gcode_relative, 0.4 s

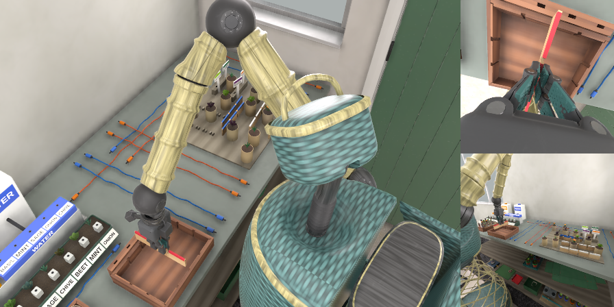R 457 111 927, -1 1 -100, 13 -99 -1, 4. Base. Camera -104 493 2060, 41 -53 -75, -78 -62 1

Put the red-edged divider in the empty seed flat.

G91 G1 X0.9 Y-5.7 Z-29.1 A-0.5 B0.1 C1.1 S0.0
